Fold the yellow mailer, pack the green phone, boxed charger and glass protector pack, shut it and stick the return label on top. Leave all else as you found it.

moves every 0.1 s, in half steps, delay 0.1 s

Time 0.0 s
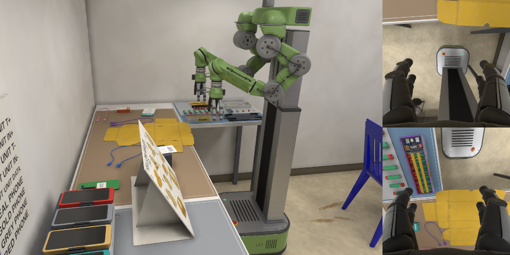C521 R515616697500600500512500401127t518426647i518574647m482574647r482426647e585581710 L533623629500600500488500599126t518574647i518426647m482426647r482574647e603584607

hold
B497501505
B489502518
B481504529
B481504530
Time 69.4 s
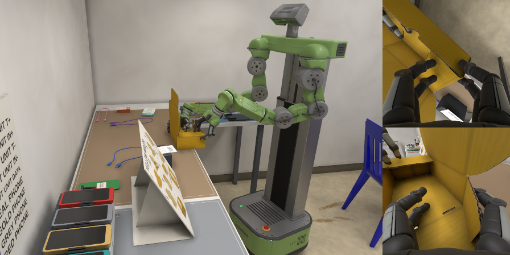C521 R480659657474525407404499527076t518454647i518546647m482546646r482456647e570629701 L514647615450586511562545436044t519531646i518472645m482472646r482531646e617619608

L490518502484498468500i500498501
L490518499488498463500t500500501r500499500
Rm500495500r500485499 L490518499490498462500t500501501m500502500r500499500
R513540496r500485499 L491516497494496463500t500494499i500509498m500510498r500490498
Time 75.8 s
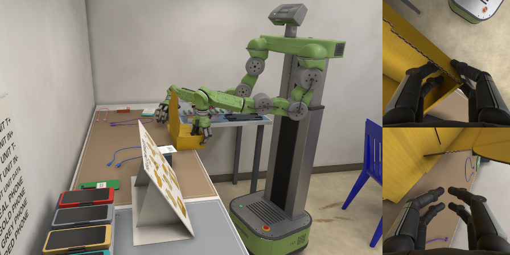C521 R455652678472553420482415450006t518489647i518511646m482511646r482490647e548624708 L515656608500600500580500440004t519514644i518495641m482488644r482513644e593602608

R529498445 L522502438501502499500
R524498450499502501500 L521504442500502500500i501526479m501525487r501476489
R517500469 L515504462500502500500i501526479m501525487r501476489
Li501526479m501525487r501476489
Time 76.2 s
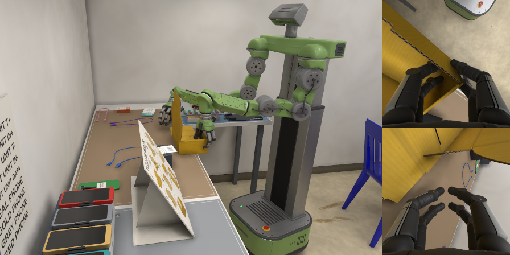C521 R460652667470553421481415450006t518489647i518511646m482511646r482490647e555629703 L519656596500600500579500439004t519514644i518495641m482488644r482513644e596603603

Li501523482m501524487r501475488
Lt497482492i501522484m501524488r501475488
R503498500 Li501522485m502524488r502475488
Li501522484m502524487r502475487
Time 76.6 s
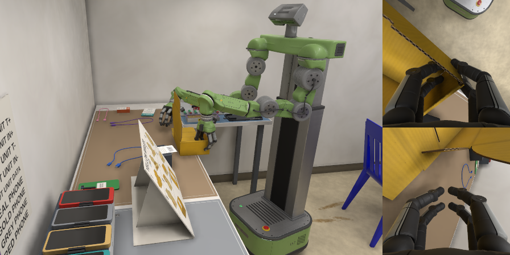C521 R461652665469553421481415450006t518489647i518511646m482511646r482490647e556630702 L520657594500600500579500438002t521515645i518497638m482488644r482513645e596604602

L504496499i501522484m502524487r502475487
L507494499i501522484m502524487r502475487
Lt497481491i502522485m502524488r502475488
Li502522485m502524488r502475488
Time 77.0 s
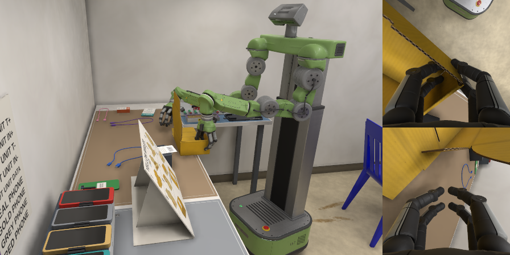C521 R461652665469553421482415450006t518489647i518511646m482511646r482490647e556630702 L520656594500600500579500438002t520515645i518497638m482488644r482513645e597603602

Li502522485m502524488r502475488
Li502522485m502524488r502475488
Li502522485m502524487r502475487
R501498496 L504498499i502522485m502525487r502475487
R503498491 L506498494i502521485m502525487r502475487 B499500498
R500498486500498500500 L507498490500498500500i502521485m502525487r502475487 B499500495
R500498480 L508498486500496500500i502521485m502525487r503475487 B499500492
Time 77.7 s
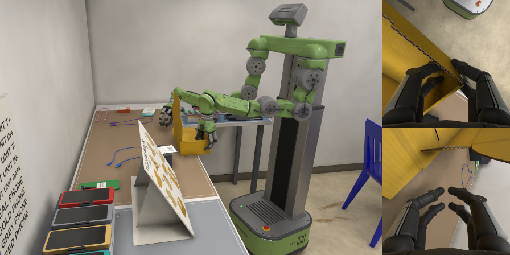C521 R461652665469553421481415450006t518489647i518511646m482511646r482490647e556630702 L521656593500600500579500438002t520515645i518497638m482488644r482513645e597603602

R498498476500496500500 L508498483500496500500i502521485m503524487r503475487 B499501490
R500500469500494500500 L510500479500496500500i502521485m503525487r503475487 B498501489
R498496465500494500500 L512500476500494500500i502521485m503525487r503475487 B498501487
R498496459500494500500 L514498472500494500500i502521485m503525487r503475487 B497500485
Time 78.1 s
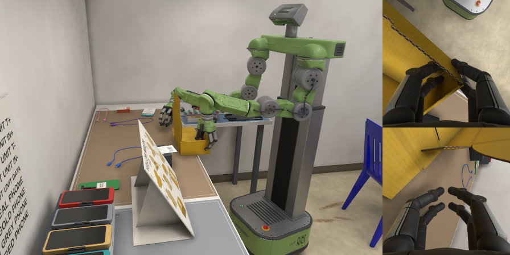C521 R461652665470553421481415450006t518489647i518511646m482511646r482490647e556629703 L521656593500600500579500438002t520515645i518497638m482488644r482513645e597603602

R497498455500494500500 L514498469500494500500i502521486m503525487r503475487 B497500483
R497500452500492500500 L515498467500492500500i502521486m503525487r503475487 B497500481
R495498448500492500500 L517498466500492500500i502521486m503524487r503475487 B497501479
R494496443500492500500 L517498463500492500500i503521486m503524487r503475487 B496501478
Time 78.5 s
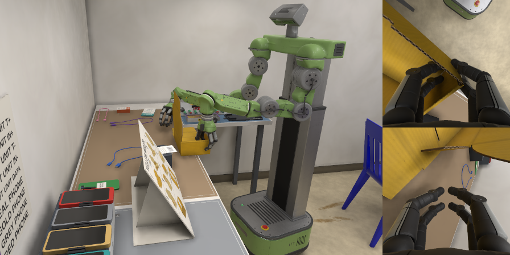C521 R461652665470553421481415450006t518489647i518511646m482511646r482490647e556628705 L521656593500600500579500438002t520515645i518497639m482488644r482513645e597604602

R494496441500492500500 L517500460500490500500i503521486m503524488r503475487 B496501478
R497496438500490500500 L519498457499490501500i503521486m503524488r503475487 B496501477
R497498438501490501500 L519498457499490501500i503521486m503525487r503475487 B496501476
R495498436501490501500 L519498457500490500500i503521486m503525487r503475487 B496501475
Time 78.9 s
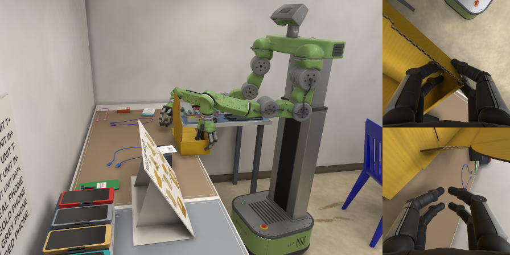C521 R461652664470553421481415451006t518489647i518511646m482511646r482490647e556626706 L521656593500600500579500439002t520515645i518497639m482488644r482513645e597604603

R494498435499490501500 L519500457500490500500i503521486m503525487r503475487 B496501474
R494496435499490501500 L519500455500490500500t497481490i503521486m503525487r504475487 B496501474
R495498434500490500500 L519498455500490500500i503521486m504525487r504475486 B496501475
R494498435500490500500 L519498457500490500500i503520486m504525487r504475486 B496501475
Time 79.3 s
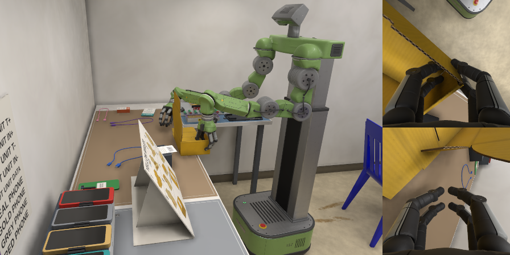C521 R461652665470553420481415451006t518489647i518511646m482511646r482490647e557623708 L521656593500600500579500438002t520515645i518497639m482488644r482513645e597604603

R495498436500492500500e483486486 L519498457500490500500i503520487m504525487r504475487e507508487 B495501475
R495496439500492500500 L518498459500490500500i503520487m504525487r504475487 B496501476
R497496441501492501500 L519500460499490499500i503520487m504525487r504475487 B496501477
R494496443500492500500 L515498462499492499500i503520487m504525487r504475487 B496501478
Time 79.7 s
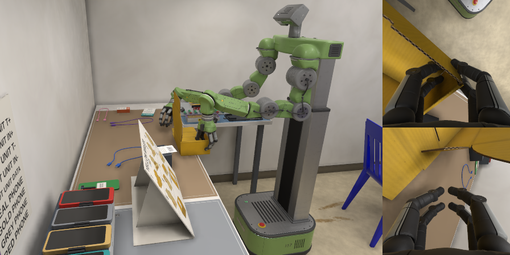C521 R461652664470553421481415451006t518489647i518511646m482511646r482490647e557620710 L521656593500600501579501439002t520515645i518497639m482488644r482513645e597606604

R495500448500492500500 L515500464500492500500i503520487m504525487r504475487 B496501479
R495498451500492500500 L515498467500492500500i503520487m504525487r504475487 B497501481
R497498455500492500500 L515498470500492500500i504520487m504525487r504475487 B497501482
R498498459500494500500 L512498473500494500500i504520487m504525487r504475487 B497500484
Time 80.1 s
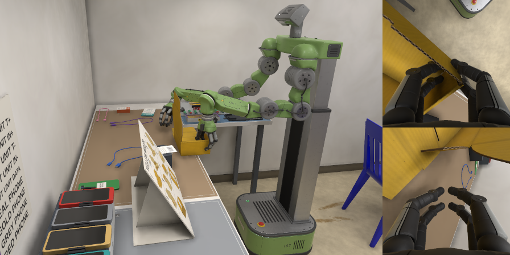C521 R461652664470553421481415451006t518489647i518511646m482511646r482490647e557616711 L521656593500600501579500439002t520515645i518497639m482488644r482513645e597606604

R498498465501496501500 L511500474499494501500i504520487m504525487r504475487 B498500486
R498498470501496501500 L511500480t496481490i504520487m504525487r504475486 B498500488
R498498476500496500500 L508498483500496500500i504520487m504525487r504475486 B498501489
R500498480 L506498486i504520487m504525487r504475486 B499501492
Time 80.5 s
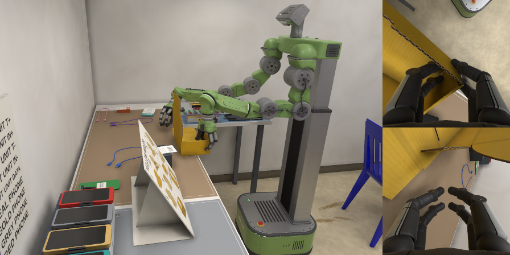C521 R461652664470553421481415450006t518489647i518511646m482511646r482490647e557614711 L521656593500600500579500439002t520515645i518497639m482488644r482513645e597606605

R501498484500498500500 L506498489500498500500i504520487m504525486r505475486 B499500494
R500496489 Li504520487m505525486r505475486
Li504520487m505525486r505475486
Li504520488m505525487r505475487
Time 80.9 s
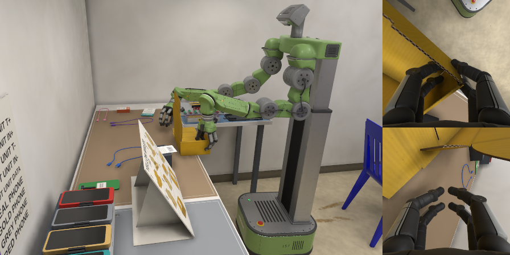C521 R461652665470553421481415450006t518489647i518511646m482511646r482490647e557612712 L521657593500600501579501438003t520515645i518497639m482488644r482513645e597606605

L503498500i504520488m505525487r505475487
Li504519487m505525486r505475486
Li504519487m505525486r505475486
Li504519487m505525486r505475486
Li504519488m505525487r505475487
Li504519488m505525487r505475487
Li504519488m505525486r505475486
Li504519488m505525486r505475486
Li504519488m505525486r505475486
R507506476501502499500 Li504519488m505525486r505475486
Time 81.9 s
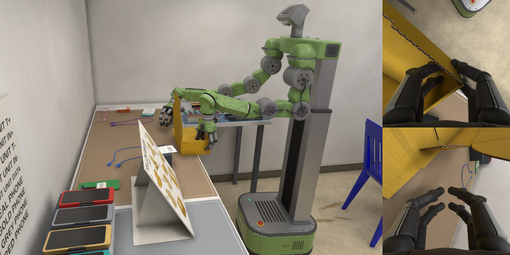C521 R461652665470553421481415450006t518489647i518511646m482511646r482490647e557612712 L521656593500600501579500438003t520515645i518497639m482488644r482513645e597606605

R514518440503504500500 Li505519488m505525486r505475486
R532524428501498501500 Li505519489m505525487r505475487
R550518446496486501500 Li505519489m505525487r505475487
R566512475492476503500 Li505519488m505525486r505475486
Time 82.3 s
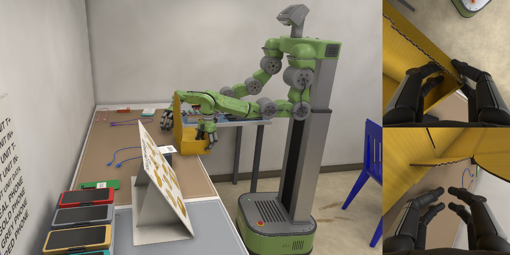C521 R464655655469554422480416449006t518489647i518511646m482511646r482490647e560616707 L521656593500600501579500438003t520515645i518497639m482488644r482513645e597606605

R573506494489470503500 Li505519488m505525486r505475486
R578502495489470503500 Li505519488m505525486r505475486
R575500484492474503500 Li505519489m505525487r505475487
R572500467496478501500 Li505518489m505526486r505475486
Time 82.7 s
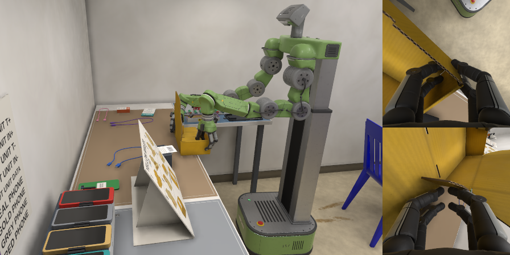C521 R480657651485548414492412453006t518489647i518511646m482511646r482490647e566621707 L521656593500600500578500438002t519516645i518498639m482487645r482513645e597606605

R567502454499484499500i500501501 Lt497479490i505517489m505526486r505475486
R552502441 Li505518489m505526486r506475486
R533504432 Li505518489m505526486r506475486
R508502429m500502501 Li505518489m506525487r506474486
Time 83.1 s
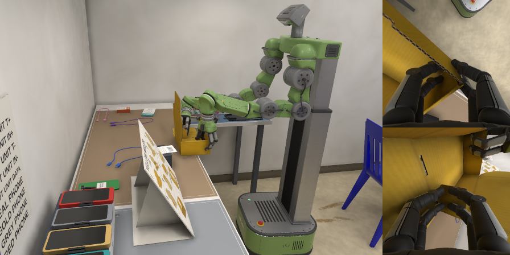C521 R491657641492547412496412453006t518489647i518511647m482509645r482490647e573626705 L521656593500600501579500438003t519516645i518497639m482488644r482513645e597606605

R484502437 Li505519489m506525487r506474486
R478498456m500503502 Li505519489m506525487r506474486
R488498480 Li505519489m506525487r506474486
Li505518489m506525487r506474486
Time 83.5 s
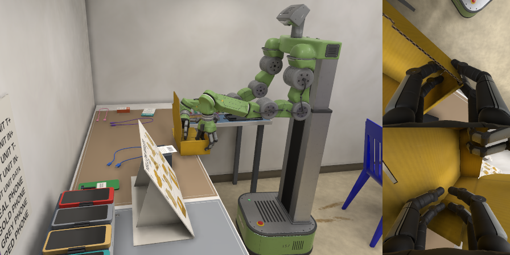C521 R489658629493547412496412453006t518489647i518511647m482511647r482490647e570624699 L521656593500600501579501439003t519516645i518497639m482488644r482513645e597606605

R503496503499500501500 Li505519489m506525487r506474486
Li505519489m506525487r506474486
Li505519489m506525487r506474486
R507476510 Li505519488m506525486r506474486
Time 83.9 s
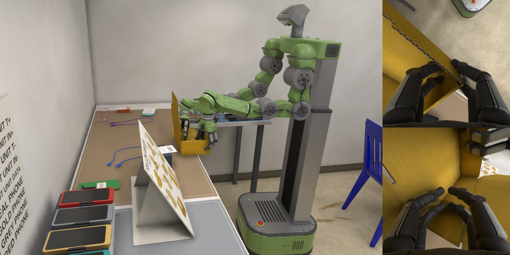C521 R489658629493547412496412453006t518489647i518511647m482511647r482490647e570624699 L521656593500600501579501439003t519515645i518496639m482488644r482513645e597606605

R516438527497498500500m500501500 Li505519489m506525487r506474486
R529412539494498500500 Li505518489m506525487r506474486
R536408543493496501500 Lt497480489i505518489m506525487r506474486
R551432550497494500500 Li505518489m506525487r506474486
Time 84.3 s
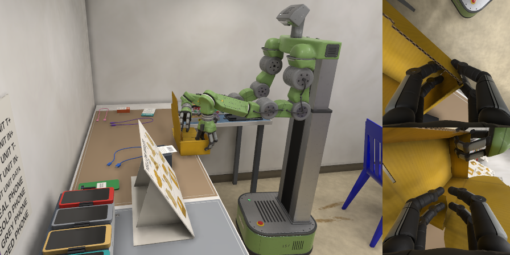C521 R492648634493545411497411455006t518489647i518511647m482512647r482489647e573624701 L521656593500600501579501439003t519515645i518497639m482488644r482513645e597606605

R567462560503490500500m500499500 Li505518489m506525486r506475486
R580486567507490499500m500499499 Li505518489m506525486r506474486
R586492570507490499500 Li505518489m506525486r506474486
R588492570508490500500 Li505518489m506525486r506474486
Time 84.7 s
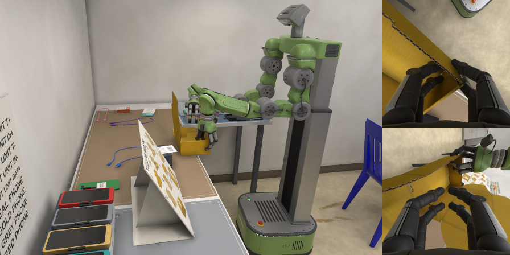C521 R506638647497547412499412453006t518489647i518511647m482511647r482489647e582627706 L521656593500600501579501438003t519516645i518497639m482488644r482513645e597606605

R586492570508490500500 Li506518489m506525486r506474486
R574512561507488499500 Li506518489m506525487r506474486
R560542550503488497500 Li506518490m506525487r506474486
R534574531497488497500 Li506518490m506525487r506474486
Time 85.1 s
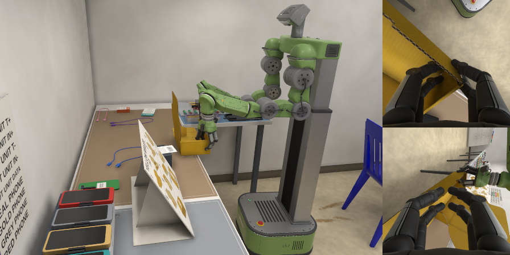C521 R523639660502551414502414449006t518489647i518511647m482511646r482489647e594630710 L521656593500600501579501438003t519515645i518497639m482488644r482513645e597606605

R510596513491488497500 Li506518490m506525487r506474486
R479584496491490497500 Li506518490m506525487r506474486
R452548486496494499500 Li506518490m506525487r506474486
R435516478499496501500 Li506518490m506525487r506474486
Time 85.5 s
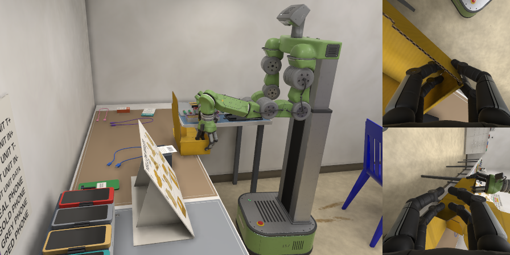C521 R522656662509547412504412453006t518489647i518511647m482511646r482489647e595634712 L521656593500600501579501438003t519516645i518497639m482488644r482513645e596606605

R432502472501496501500 Li506518490m506525487r506474486
R435498464501494501500 Li506518490m506525487r506474486
R439498454501492501500m500500501 Li506519489m506524487r506474485
R447498445501494501500 Li506519489m507523487r506473485
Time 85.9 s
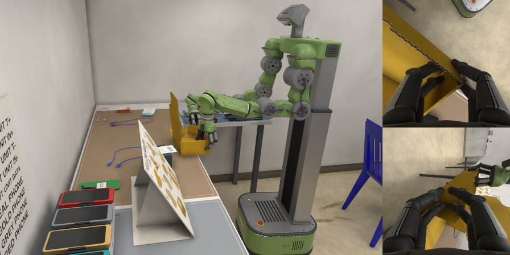C521 R509657656513546412506411454006t518489647i518511647m482510646r482489647e580629710 L521656593500600501579501439003t520515645i518496639m482489644r482513645e597606605

R460498438501496501500 Li506519489m507523487r507473485
R481500434501498501500 Li506518489m507524487r507474485
R503502428 Li506518489m507524487r507474485
R526504433 Li506518489m507524487r507474485
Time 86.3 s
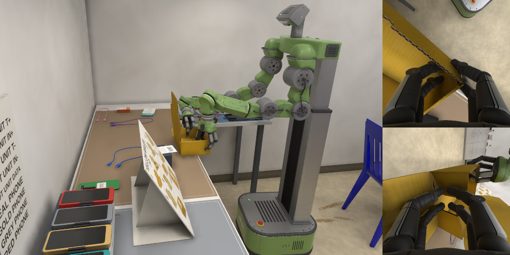C521 R501657645517546413508411454004t518489647i518509646m482511647r482489647e568622705 L521656593500600501579501439003t520515645i518496639m482488644r482513645e597606605

R543502444i500503501 Li506518489m507524487r507474485
R532474473499508501500i500503501 Li506518490m507524487r507474486
R506432506499518501500i500502501m500499500r500501500 Li506518490m507524487r507474485
R490408533497526500500t500501500i500500501 Li506518490m507524487r507474485
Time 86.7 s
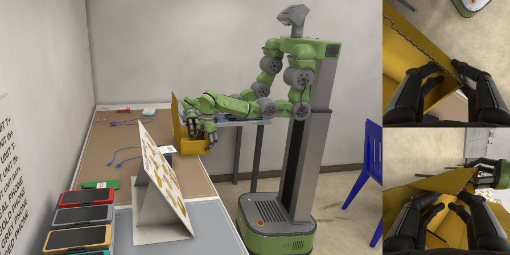C521 R507655634513547413507412454006t518489647i518511647m482511647r482489647e574626701 L521656593500600501579501438003t520515645i518496639m482488644r482513645e597606605

R496414544499528499500i500499500 Li506518490m507524487r507474485
R513444552501532499500 Li506518490m507525487r507474485
R526476562504536499500 Li506518490m507525487r507474485
R536500566504538499500 Li506518490m507525487r507474485
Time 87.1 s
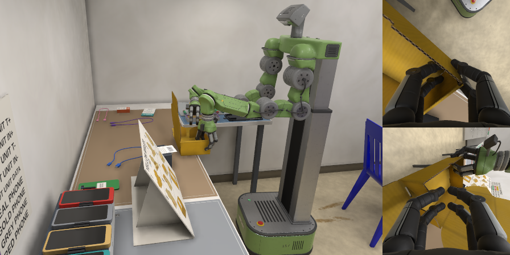C521 R506640643494548412497412452005t518490646i518511647m482510647r482490647e583628705 L521656593500600501579501438003t520515645i518496639m482488644r482513645e597606605

R537504567504538499500 Li506518490m507525487r507474485
R536508566506538497500 Li507518490m507525487r507474485
R535512562507538499500 Lt496480489i507518490m507525487r507474485
R530524549504538499500 Li507518490m507525487r507474485
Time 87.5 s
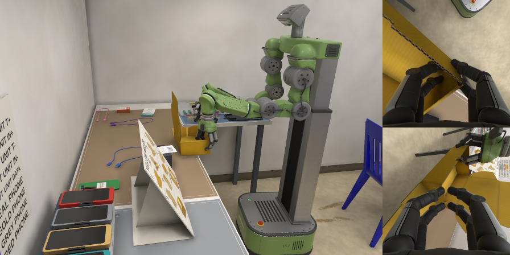C521 R513641657471551419482414452005t518490646i518510647m482510647r482490647e602634709 L521656593500600501579501438003t520515645i518496639m482488644r482513645e596606605

R524536529500538500500 Li507517490m507525487r507474485
R520546520499540501500 Li507517490m507525486r507474485
R519550513497540503500 Li507517490m507525486r507474485
R518560510497538503500 Li507517490m507525486r507474485
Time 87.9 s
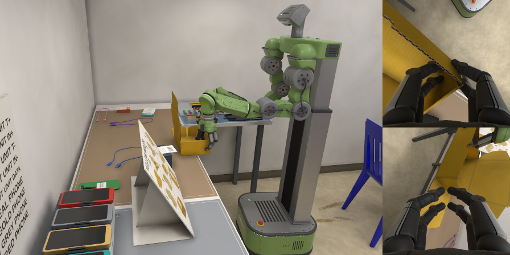C521 R517649664450552431469415458005t518490646i518510647m482510647r482490647e620638709 L521656593500600501579501438003t519515645i518496639m482488644r482513645e596606605

R517572508497536503500 Li507517490m507525486r507474485
R513590507499530501500 Li507517490m507525486r507474485
R507604501499522501500 Li507517490m507525486r507474485
R504586499500514500500 Li507517490m507525486r507474485
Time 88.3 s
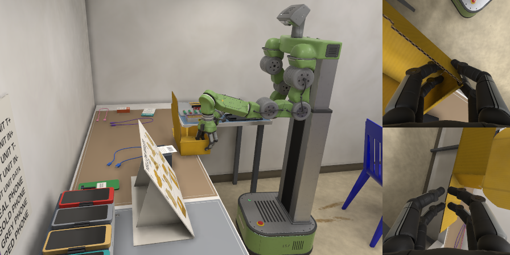C521 R519664666435550444462414467005t518490646i518510647m482510647r482490647e635641710 L521656593500600501579501438003t519515645i518496639m482488644r482513645e596606605

R503546500501506501500 Li507517490m508525486r507474485
Li507517491m508525487r507474486
Li507517491m508525487r508474486
Li507517490m508525486r508474485
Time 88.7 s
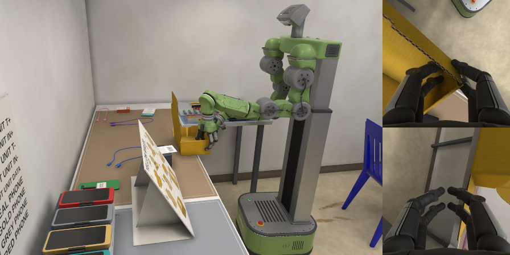C521 R519673666432550446461413469005t518490646i518510647m482510647r482490647e638642711 L521656593500600501579501438003t519515645i518496639m482488644r482513645e596606605

R486498494 Li507517490m508525486r508474485
R463496486499500499500 Li507517490m508525486r508474485
R447490482 Li507517491m508525487r508474485
R449482484m500501500 Li507518490m508524487r508474485
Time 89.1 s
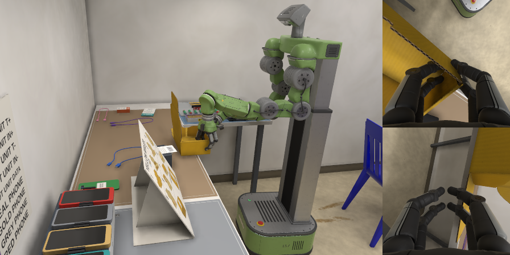C521 R515673664432550446461413469005t518490646i518510647m482508647r482490647e635643711 L521656593500600501579501439004t519515645i518496639m482489644r482513645e596606605

R465470496500492500500t500498500i500502500m500505500r500498500 Li507519490m508523488r508473485
R485456516499480501500m500507501 Lt496480489i507519490m508521489r508472485
R492452537497470503500m500508501r500498500 Li507520489m508521489r508472484
R489454548497466503500i500500499m500508502 Li507519490m508521489r508472484
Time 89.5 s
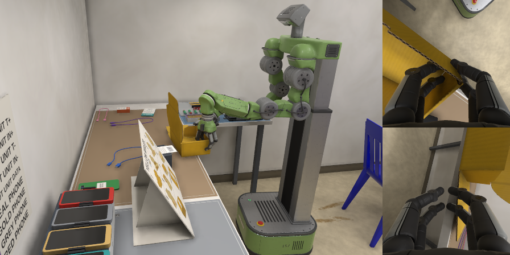C521 R508668664435550442462413467007t518489647i518512647m482507645r482489647e626643709 L521656593500600501580501440004t520515645i518495639m482490644r482514645e596606605

R484460548496462504500t500494500i500505500m500513502r500494500 Li507519490m508521489r508472484
R483466543494462506500t500489500i500511500m500520501r500489500 Li507520490m508521489r508472484
R486470534493462504500t500487500i500514500m500525500r500487500 Li507520490m508521489r508472484
R489472526493462504500t500494500i500507500m500519501r500494500 Li507520490m508520489r508472484
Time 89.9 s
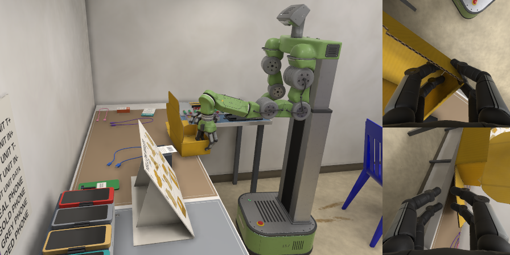C521 R506660672450546426474411462018t518483647i518516647m482516646r482484647e614641710 L521656593500600501580501440004t520515645i518494639m482491644r482514645e596606605

R490474518493460504500m500513501r500497500 Li507520490m508520489r508471484
R490480510494460503500t500495500i500505500m500514500r500494500 Lt496480489i507520490m508520489r508471483
R490486504494462500500t500489500i500511500m500518499r500489500 Li507520490m508520489r508471483
R490490499494462500500t500485500i500516500m500523499r500484500 Li507520490m508520489r508471483
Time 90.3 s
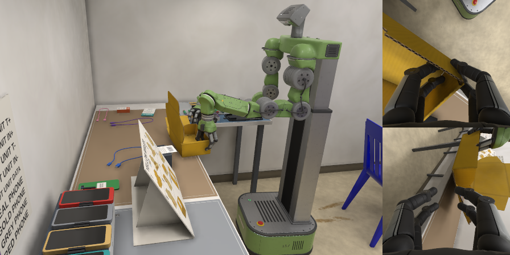C521 R504655676474541413488409461037t518474647i518526647m482534646r482474647e598638715 L521656593500600502580501440004t520514645i518494639m482491644r482514645e596606605

R490488493494464503500t500489500m500520499 Li507520490m508520489r508471483
R494486486494464503500 Li507520490m508520489r508471483
R498480470494470500500m500506500 Li507519491m508521489r508472484
R504474453494478500500m500501500 Li507518491m508523488r508473484
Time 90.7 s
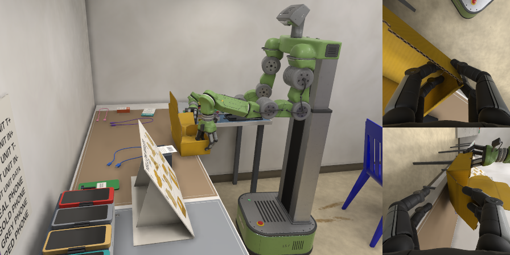C521 R503653674496537407499407463063t518461647i518539647m482553645r482461647e583631718 L521656593500600501579501439003t520515645i518495639m482489644r482513645e597606605

R506470442494484500500m500497501 Li507519491m508523488r508473485
R509468439494484500500t500498500i500502500r500498500 Li508519490m508523488r508473484
R509472436494484500500m500496501 Li508519490m508523488r508473485
R509476436494486500500t500498500m500495501 Li508518490m508523488r508473485
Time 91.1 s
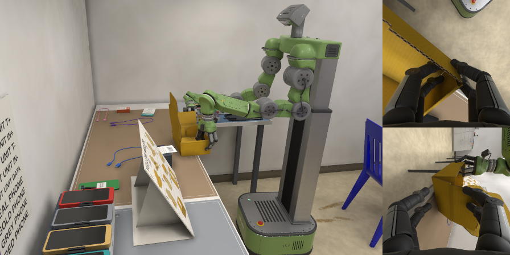C521 R504647662508533406503406467065t518459647i518540647m482550646r482459647e577627715 L521656593500600501579501439003t520515645i518495639m482489644r482513645e597606605

R508486435496488499500i500503500m500493501 Li508518490m508523488r508473485
R511498435499488499500 Li508518490m508523488r508473484
R509504450500492500500i500503500m500496500 Li508518490m508523488r508473484
R507502476i500503500 Li508518490m508523488r508473484
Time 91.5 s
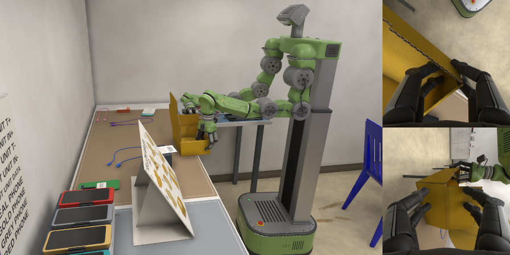C521 R506645649517530406505405470067t518458647i518541646m482544647r482459647e573625709 L521656593500600501579500439003t520515645i518496639m482489644r482513645e597606605

Li508518491m508523488r508473485
Li508518491m508523488r508473485
Rt500501500r500501500 Li508518491m508523488r508473485
R500500494509500503500t500502500i500497501m500497500r500503500 Li508518491m508523488r508473485
R498500487523498505500t500507499i500489500m500489499r500510499 Li508518490m508523488r508473484
